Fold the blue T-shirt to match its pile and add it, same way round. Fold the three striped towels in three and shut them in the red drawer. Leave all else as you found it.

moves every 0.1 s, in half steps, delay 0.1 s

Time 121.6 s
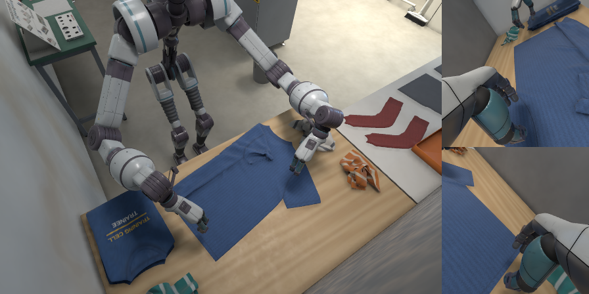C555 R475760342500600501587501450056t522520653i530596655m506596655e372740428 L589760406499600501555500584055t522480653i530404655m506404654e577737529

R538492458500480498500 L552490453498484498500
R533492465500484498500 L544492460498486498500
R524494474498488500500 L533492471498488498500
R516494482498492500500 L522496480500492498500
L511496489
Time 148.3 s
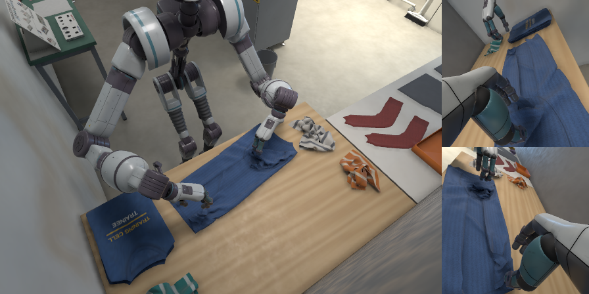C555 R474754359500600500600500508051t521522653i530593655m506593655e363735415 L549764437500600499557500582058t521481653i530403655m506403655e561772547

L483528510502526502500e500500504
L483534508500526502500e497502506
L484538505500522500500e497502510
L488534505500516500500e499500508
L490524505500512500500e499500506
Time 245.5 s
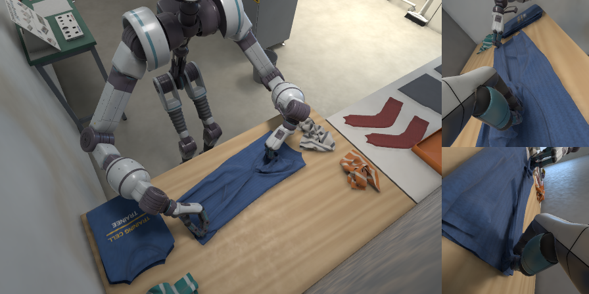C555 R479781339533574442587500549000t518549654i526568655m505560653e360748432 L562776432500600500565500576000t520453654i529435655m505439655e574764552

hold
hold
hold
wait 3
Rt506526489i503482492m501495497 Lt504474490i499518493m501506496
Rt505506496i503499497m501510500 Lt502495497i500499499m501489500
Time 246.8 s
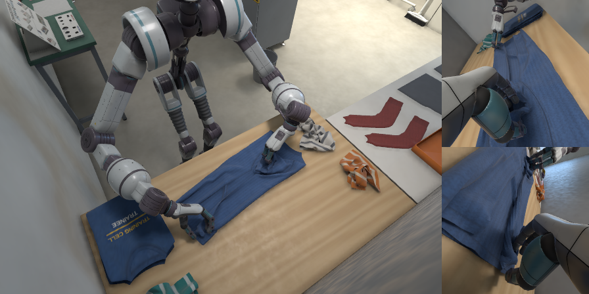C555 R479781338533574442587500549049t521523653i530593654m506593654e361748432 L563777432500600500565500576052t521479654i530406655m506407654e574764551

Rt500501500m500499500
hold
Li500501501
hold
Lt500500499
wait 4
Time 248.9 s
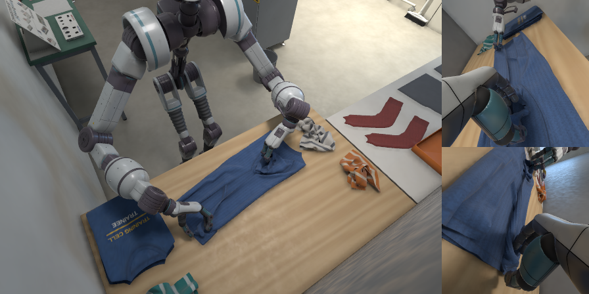C555 R477780341530579446587500549050t521523653i530594654m506593654e359746431 L561773434500600500565500576055t521480653i530405655m506404655e574765552

R486480517523504512500 L504456522500490500500
R489476513523506512500 L510456523500490502500
R491474513521506510500 L516458525502490502500
R491470511521506510500 L522458526502488500500
R491468509521504510500 L527464528500488500500e509492515
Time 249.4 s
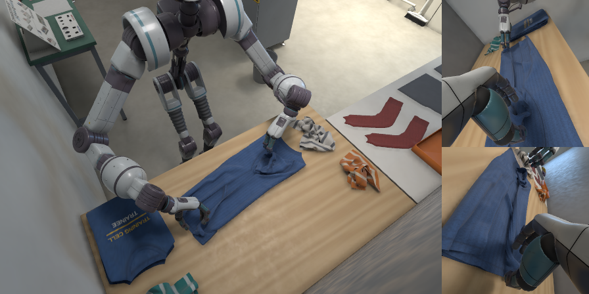C555 R473776347520590461589500546050t521523653i530594654m506593654e357740425 L563761440500600500559500581055t521480653i530405655m506404655e577762554

R491468509523506512500 L529468527500488500500
R489470511523508510500 L530472525500488500500
R485470513521512508500 L534476523500488500500
R481474516519516506500 L536482521502488500500
R482474518519516506500 L538484519502488500500
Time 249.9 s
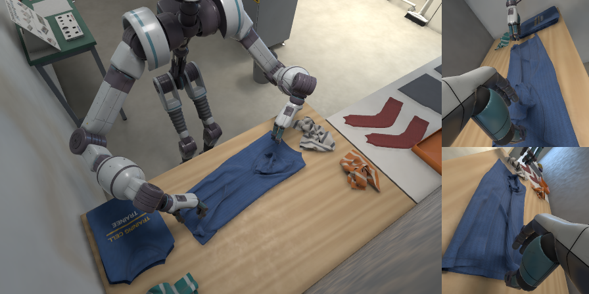C555 R469768351510597478592499539050t521523653i530594654m506593654e358735419 L571753446500600499549500587055t521480653i530405655m506404655e580760560

R479476516519518506500 L542484518500488500500
R477476514519518506500 L548488518500488500500e506492518
R477478516516516505500 L548490516500488500500
R477480514514514505500 L543494512500490500500
R481486512512512503500 L537496509500492500500
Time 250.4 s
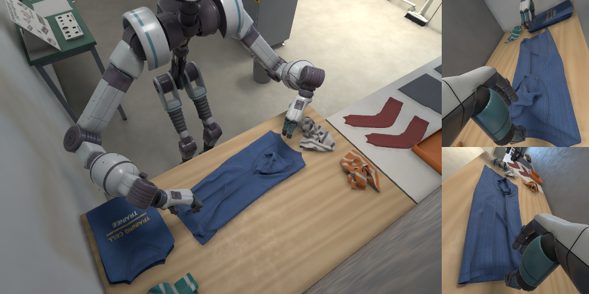C555 R463761356503600493597499524050t521523653i530594654m506593654e354731419 L582749451500600500539500592055t521480653i530405655m506404655e583757564

R487488507510510503500 L529496507500494500500
R492494505 L518500504
R496496502
hold
hold
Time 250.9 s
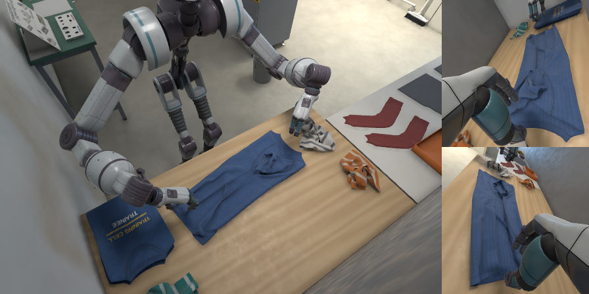C555 R460759358500600500599500517050t521523653i530594654m506593654e352729419 L589749453499600500535500594055t521480653i530405655m506404655e584756567

hold
L495500490t500497501i500504500m500504500
L492500479500502498500t500493501i500506500m500505500
L487502465500506498500t500490500i500506500m500505500
L482504457500508500500t500495500i500506500m500505500
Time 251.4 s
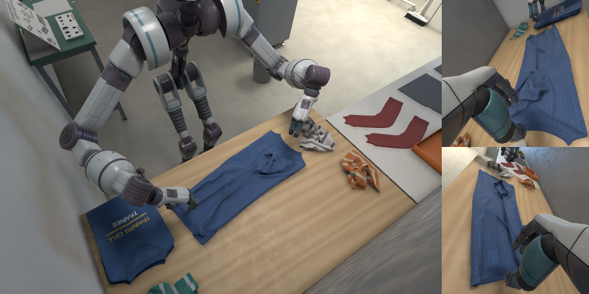C555 R460758358500600500599500517050t521523653i530594654m506593654e352728419 L588749450500600500536500593047t522476654i530409655m506408655e584756564

L479508450500510500500t500496500m500505500
L479512446500512500500t500497499i500504499m500501499e495506444
L477516444500512500500t501489498i500508498m500503499
L477520444500512500500t500499500i500501500m500501500
L477522446500512500500t500496499i500503500m500503500
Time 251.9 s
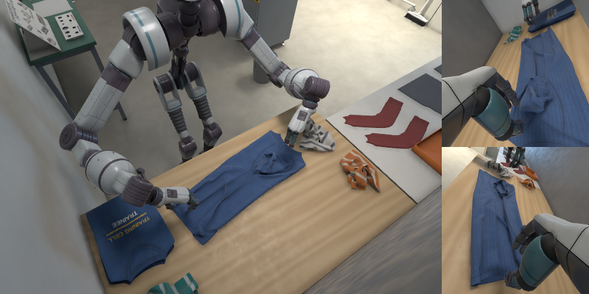C555 R460759358500600500599500517050t521523653i530594654m506593654e352729419 L582752436500600500546500589029t522465652i530418654m506413654e584757551

L479524446498512500500t499505501i500496501m500500501
L479528448498512500500
L481532450498514500500
L481534451500514500500
L484536453500512500500
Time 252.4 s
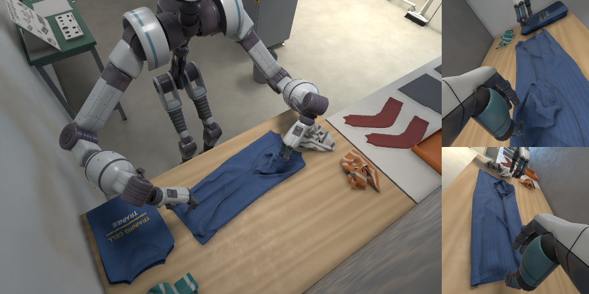C555 R460759358500600500599500517050t521523653i530594654m506593654e352728419 L577759422500600500556500583035t521469653i530415655m506414655e582757539

L484542455498508500500
L486546459498508498500
R500500500 L487548465498508498500
L487550471498508500500
L487548489500506500500e480516498
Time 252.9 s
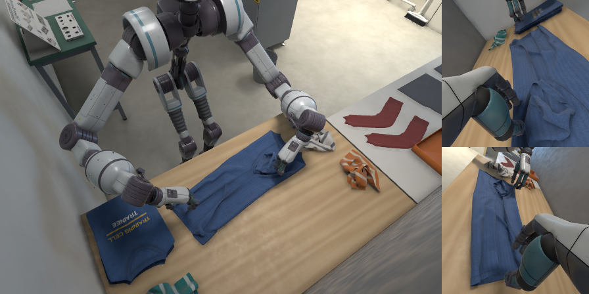C555 R460759358500600500599500517050t521523653i530594654m506593654e352728419 L572771411500600500563500578035t521470653i530415655m506414655e579758531

L486538505
L485524515
L488512519
L491506513
L496502504500502500500
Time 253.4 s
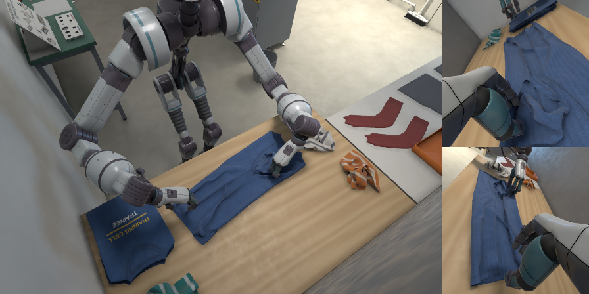C555 R460759358500600500599500517050t521523653i530594654m506593654e352729419 L569779413500600500564500576035t521470653i530415655m506414655e575761533

hold
hold
L497500506
L493500513
L486500519
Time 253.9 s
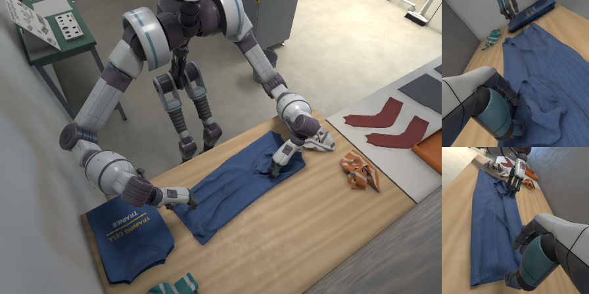C555 R460759358500600500599500517050t521523653i530594654m506593654e352729419 L568779414500600500565500576035t521470653i530415655m506414655e575762534

L482500526
L479502530
L477500534
L475502536
L477502534
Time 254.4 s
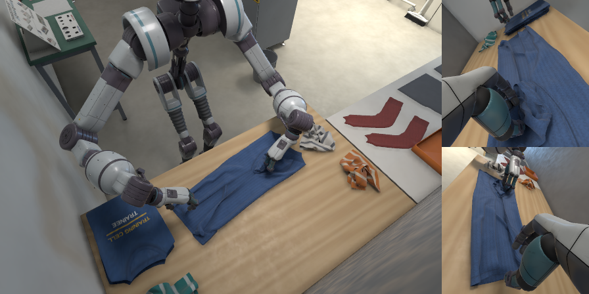C555 R460759358500600500599500517050t521523653i530594654m506593654e352729419 L563779422500600500565500576035t521470653i530415655m506414655e574764541

L477502534
L477502534
L477504534e485512534
L477504534
L475504534
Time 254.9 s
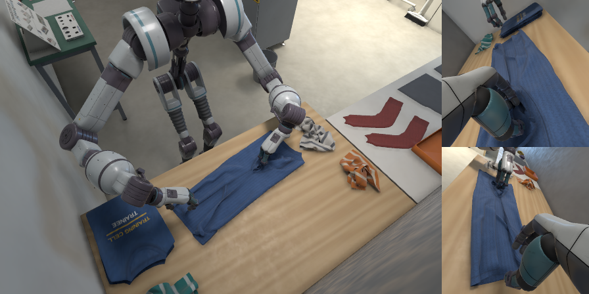C555 R460759358500600500599500517050t521523653i530594654m506593654e352729419 L557779431500600500565500576035t521470653i530415655m506414655e572766550

L475504534
L475504534500500502500
L475502534m500501500
L475494532
L476486528m499501499
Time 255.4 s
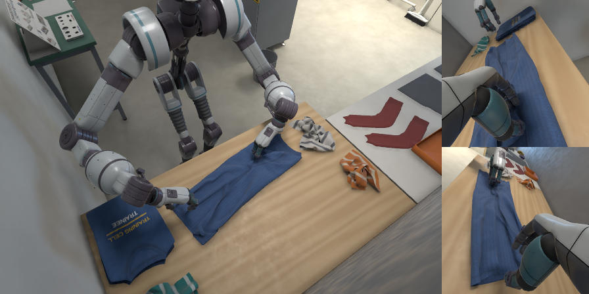C555 R460759358500600500599500517050t521523653i530594654m506593654e352729419 L551780440500600500565500576035t521470653i530415655m506414655e569768559

L477476516
L480468506
L484464495e500502476
L485462489m501499501
L485464487
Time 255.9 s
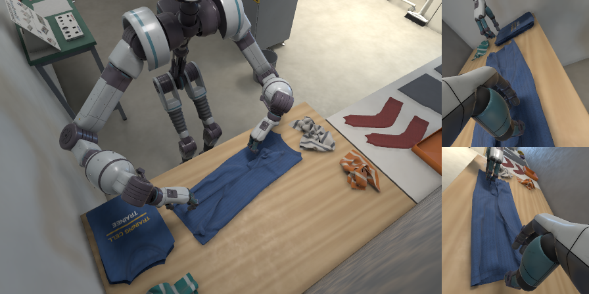C555 R460759358500600500599500517050t521523653i530594654m506593654e352729419 L545772442500600500565500576035t521470653i530415655m505415654e569768560

L487464485
L486464481
L488466479
L490468479
L492472481
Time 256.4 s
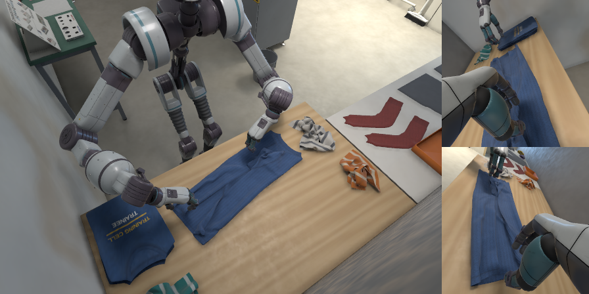C555 R460759358500600500599500517050t521523653i530594654m506593654e352729419 L542763438500600500565500576036t521470653i530415655m506414655e571767550

L493478485
L495486490
L497492494
L500498498
hold
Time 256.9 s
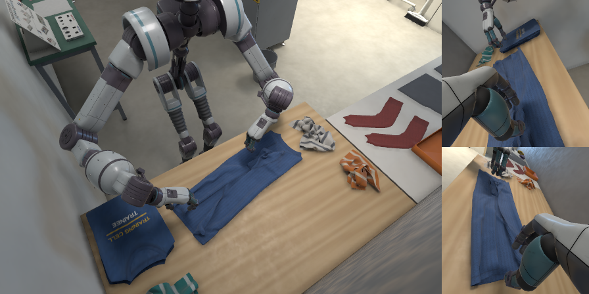C555 R460759358500600500599500517050t521523653i530594654m506593654e352729419 L540758435500600500565500576036t521470653i530415655m506414655e572766544

hold
R507500505500504500500t500498500i500502500m500502500 L506500501500494500500t500501500i500499500m500499500
R515500511500510500500m500503500 L512500501500490500500t500505500i500495500m500496500
R528500518500514500500t500498500 L518500502500484500500t500508500i500492500m500492500
R534500521500516500500 L522500504500478500500t500510500i500490500m500490500e489508515
R541502526500520500500 L528502503500474500500t500511500i500489500m500489500e486510519
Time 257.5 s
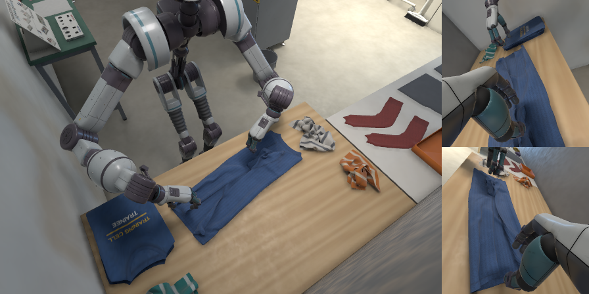C555 R463759360500600500599500511054t521521653i530595654m506596654e352730420 L543759435500600500560500580044t521474653i530410655m506410655e571766545

R545502528500522500500 L530502503500470500500
R547502530500524498500 L531502505500470498500
R549502530500524498500 L531502505500470498500
R547504532500522500500e525532508 L528502503500470498500
R547504532500522500500 L528504503500470500500
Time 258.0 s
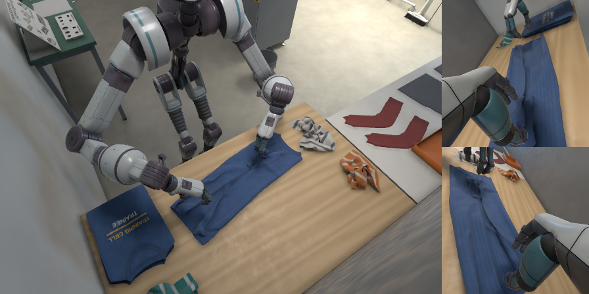C555 R475759367500600500600500491055t521521653i530595654m506596654e356735421 L551759436500600500536500593065t521485653i530399655m506399655e569768550

R549504532500524500500 L528504503498470500500
R549504532498524500500 L528504503498470498500
R549506534498522500500 L528504503500470498500
R547506534500522498500 L528504503500470498500
R549504532500522498500 L526506504500470500500
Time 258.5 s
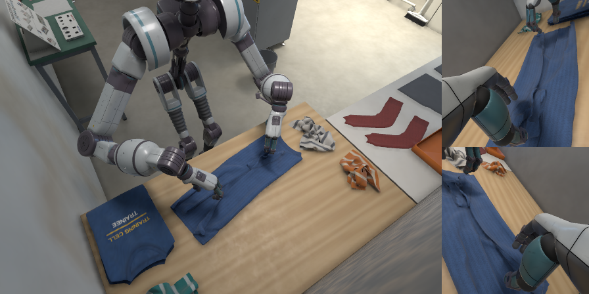C555 R487760376499600500595501470055t521521653i530595654m506596654e364743422 L558760437500600500509500600065t521485653i530399655m506399655e565770554

R549506534500522500500 L525506506500470500500
R549508534498522500500 L525508506500472498500e476512506
R549512536498520500500 L524510504498472498500
R549514536498520500500 L524514504498470498500
R549516534498520498500 L524518504500470498500
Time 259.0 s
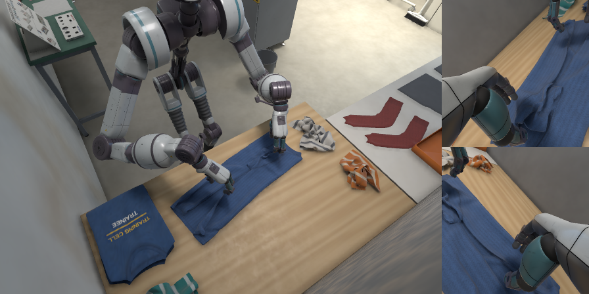C555 R500762385500600500587500451055t521521653i530595654m506596654e377752425 L565762438499600500482500598065t521485653i530399655m506399655e560773556

R549520536500520498500 L524520504500470498500
R552524537500520500500 L522522504500470498500
R552526537498520500500 L520526504498470498500
R551526535498520500500 L522526504498472498500
R547526534498518500500 L520526504500474498500
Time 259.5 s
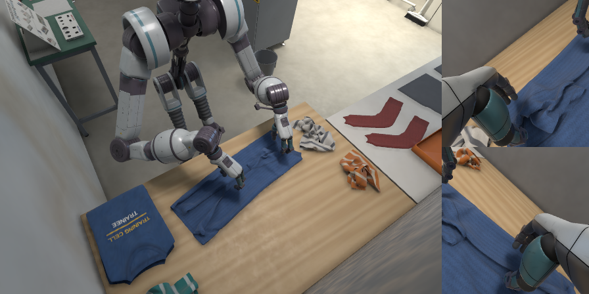C555 R514768394501600500576499435055t521521653i530595654m506596654e392763431 L572768439500600499455501589066t521485653i530399655m506399655e553776558

R543524530498516500500 L518524504500476498500
R534520523500512500500 L512520503500480498500
R524514516500508500500 L508514501500486498500
R511508509 L504506500500492500500
hold
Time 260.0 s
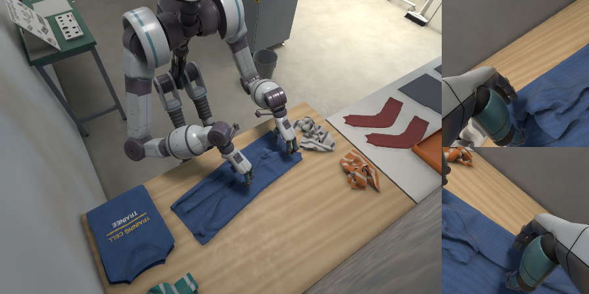C555 R523773400501600499567499426055t521521653i530595654m506596654e403769437 L576773440501600499439502579066t521485653i530399655m506399655e547778558

R500500500 L500500500
hold
hold
R500502500 L500504502
R500508500500502500500 L500508500
R500514500 L500514500
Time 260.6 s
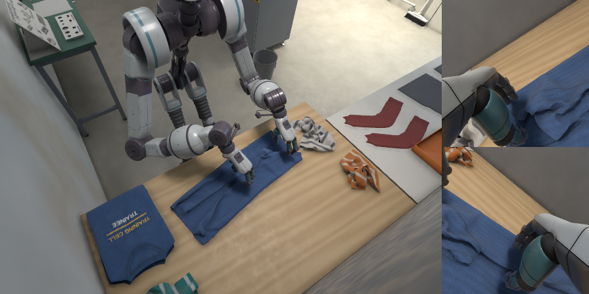C555 R524774401501600499567499426055t521521653i530595654m506596654e404769437 L576774440501600499438502578066t521485653i530399655m506399655e546779558

R500518500 L500516500
R500520500 L500520500
R500522500 L500522500
R500522500 L500526500
R500524500 L500524500
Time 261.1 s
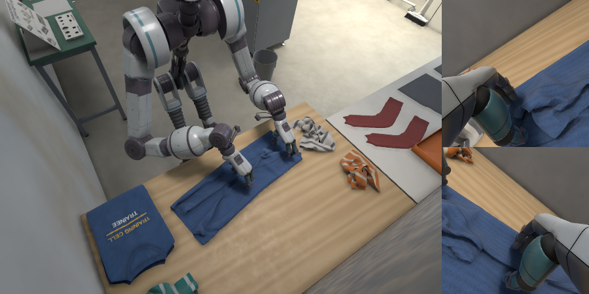C555 R524778401501600499566499425055t521521653i530595654m506596654e403770439 L576778441501600499437501578066t521485653i530399655m506399655e545779561

R500522500 L500522500
R500518500 L500520500
R500514500 L500516500
R500512500 L500510500
L500506500
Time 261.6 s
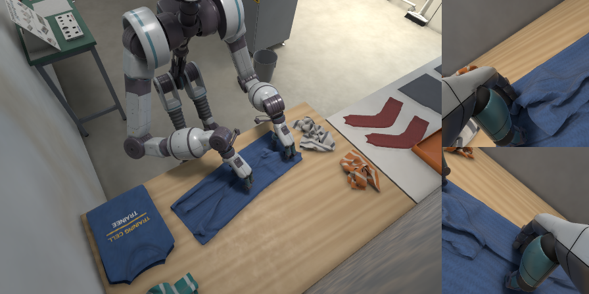C555 R524784401501600499566499425055t521521653i530595654m506596654e401771441 L576784441501600499438501578066t521485653i530399655m506399655e543779563

hold
Rt500499500 Lt501501500
Rm499500500
Rt500497500i500502501m499501500 Lm499500499
Rt500493500i500506501m499505500 Lt501505500i500496500m499496499
Rt500488500i500511500m500510500 Lt501510500i500491500m499491500
Rt500484500i500515500m500514500 Lt501515500i500486500m500486500
Rt500480500i499517499m500517500 Lt501518499i500484499m500484500
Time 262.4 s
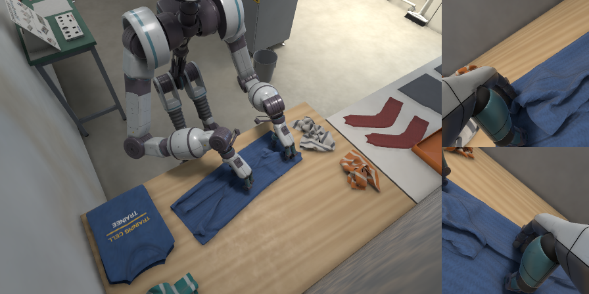C555 R524784401501600499566499425064t521517653i530601655m505600654e401771442 L576784441501600499438501578072t521488653i530395655m505395654e543779563

Rt501478498i499517498m501518499 Lt501520498i501483498m501483499
Rt501478497i500517497m501518498 Lt501520497i500491499m501487499
Rt501479496i500516497m501517498 Lt500518496i500494500m501488499
Rt501483496i500510499m500516498 Lt500515495i500496500m500488499
Rt500486495i500499502m500515498 Lt500510496i500496500m500489499
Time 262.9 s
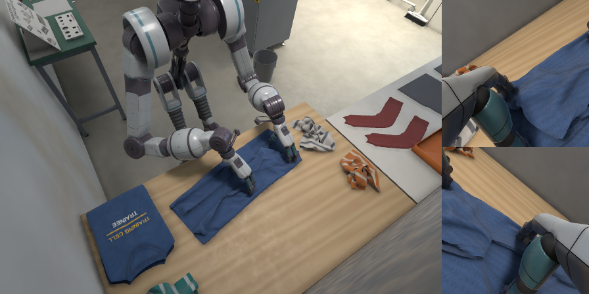C555 R524784401501600499566499425119t522488651i529628652m506627653e401771442 L576785441501600499437501578119t522515651i530375654m506372653e543779563

Ri500496502m500511499 Lt500502499m500498501
Rt500498499i500498501m500506500 Lt501492504i500499500m500504502
Rt500508504i501501500m500501501 Lt501491504m500506501
Rt500511505m500497502
Rt499509504m500494502 Lt498495501m500503500
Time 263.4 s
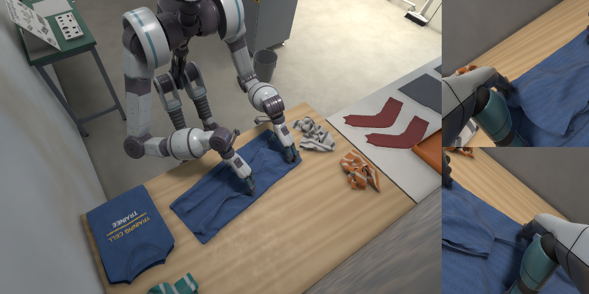C555 R524784401501600499566499425119t522477648i530630653m506642652e401771442 L576785441501600499438502578119t523518650i530371654m506367654e543779564

Rm500491502 Lt498497501
Rt500504501m499491501 Lt498497501
Rm499492501
Rt500503501m499494501
Rm500495501 Lt499498500
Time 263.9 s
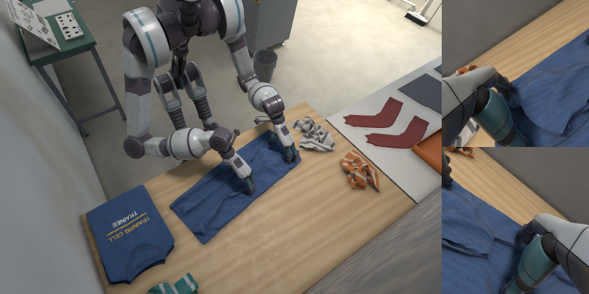C555 R524784401501600499566499425119t522486652i530630653m506632654e401771442 L576785441501600499437501578119t522514652i530371654m506370654e543779563

hold
Lt499499500m499500501
hold
Rm501499500 Lt499499500
Lt499498500
hold
Lt500498500
Rm500499500 Lt500498500m500500499
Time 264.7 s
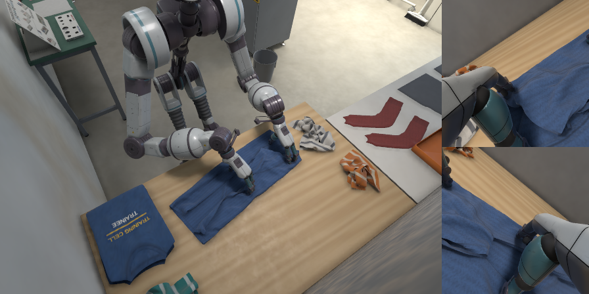C555 R524784401501600499566498425119t522487652i530630653m506629654e401771442 L576785441501600499438502578119t521512651i530371654m505370655e543779563

Rt499500500m500500501 Lt501497500
Rm500501500 Lt501497501
hold
Lm500501500
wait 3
Lt501499500
Rt500500499
hold
Rm500501500
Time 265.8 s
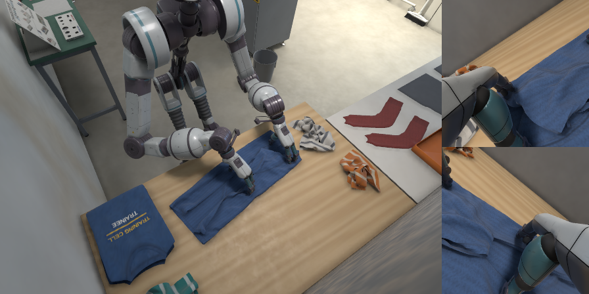C555 R524784401501600499566499425119t521487652i530630653m506630654e401771442 L576785441501600499438501578119t522509652i530371654m505370654e543779563

hold
Rt500501501
R500502500t501503501
Rt501504501
Rt501504501
hold
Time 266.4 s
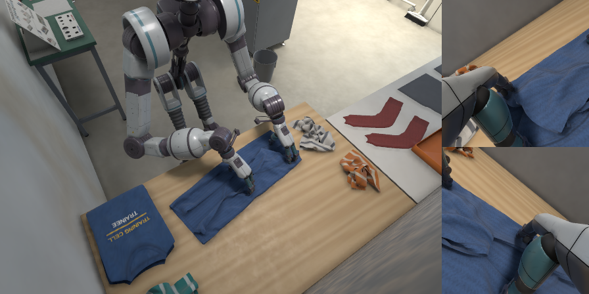C555 R524784401501600499566498425119t522488652i530630653m506631654e401771442 L576785441501600499438501578118t522509652i530371654m505370654e543779563

Rt500503501
hold
hold
Rt500502500
hold
hold
hold
hold
Rm499499500
hold
Rm500499501
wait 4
Lt500499500
R500500500 L500498498
R500492500m500500499 L500490498
R500482498 L500480500
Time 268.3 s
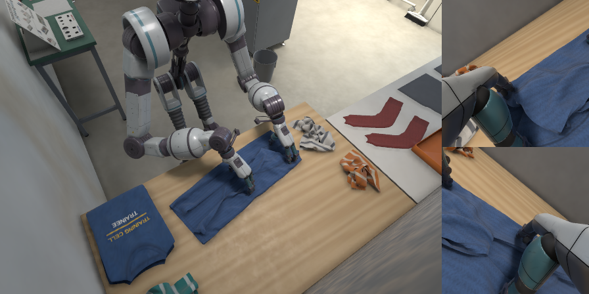C555 R524784401501600499566498425119t522491652i530630653m506630655e401771442 L576784441501600499438501578118t522508652i530371654m505370654e543779563

R500468498t499498500 L500468500t499503500
R500456500t499496500 L500456500t499505500
R500448502t499496499 L500446500m500499500
R500446500 L500444500t500503500
R500448498t500499500 L502448500
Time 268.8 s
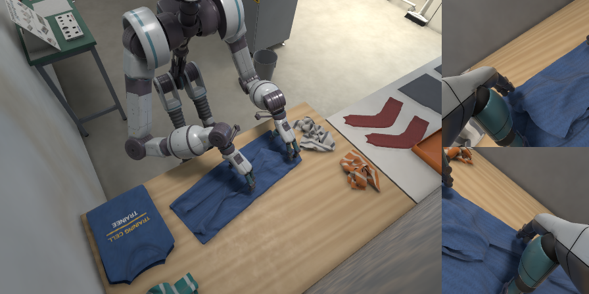C555 R524776401501600499566498425119t521488652i530630653m506630654e404770439 L576776440501600498438502578119t521512652i530371654m505370654e545779559

R500454500 L502454500
R500466500 L500464500
R502474500 L498474500
R500488500 L500488500
L500496500
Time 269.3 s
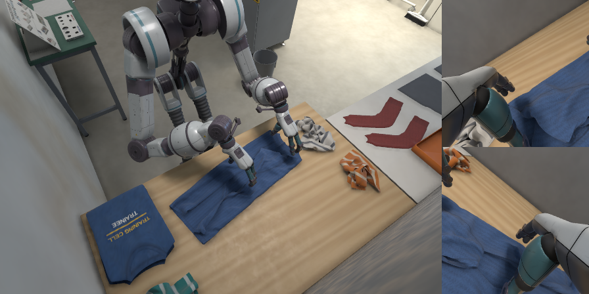C555 R524764401501600499566498425119t521486652i530630653m506630654e408768435 L576764440501600498438502578119t521514652i530371654m505369654e549778553

R500500500
L500500500
Rt500502500i500495501m500497500 L500500498t500496501i500505501m500503500
R493500495t500505501i500491501m500494500 L493500495t500493501i500509501m500506500
R485500487t500508501i500489501m500491500 L485500489t500490501i500511500m500509500
R476500478t500509501i500490500m500489500 L476500482t500489501i500510500m500511500
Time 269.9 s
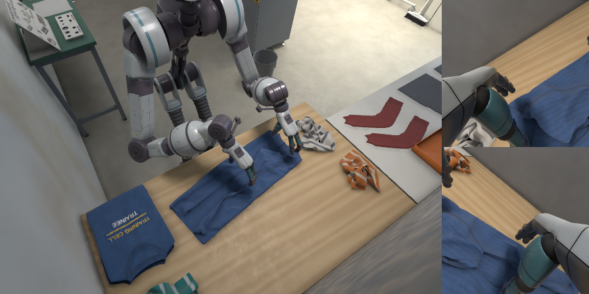C555 R524764401501600499566499425117t522489652i530625655m506627654e408768434 L576764440501600499438502578117t521511652i530376655m505372654e549777552

R469502473t500510500i500490500m500489500 L468502477t500490501i500504500m500511501
R463504467500498500500t500511500i500490500m500489500 L461502473i500504500m500506500
R459504466t500511500i500490500m500489500e451486490 L461502471i500503500m500505500
R458502464t500511500i500495500m500495500e451484490 L459502470t500499498
R460504463t500505500i500495500m500495500e453486494 L459506468500498500500t500501500i500504500m500504500
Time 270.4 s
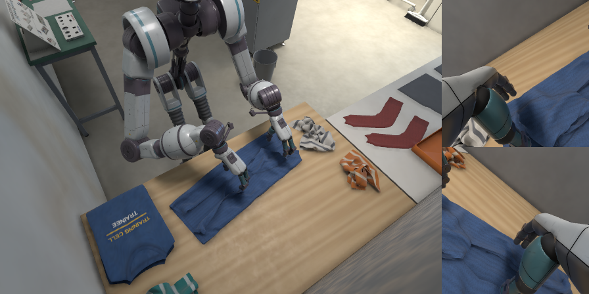C555 R516764393501600499567499426084t522505653i530608655m506610654e399766433 L567764434501600499437502578091t522497654i530387654m506386654e545778546

R461506465t500504500m500496500 L459508468t500492501i500509501m500505500e490502475
R459508466500500500500t500502500m500498500 L459508470t500499499i500499500m501500500e510496481
R461510465t500512500i500492500m500496500 L461510471t500496500i500501500m500501500e523492484
R463512465500498500500t499500500i500499500m500500501 L463512469t500503499i500495499m500497500e508494483
R465522469t500499500i500502500m500499500 L463522471500498500500e493500485
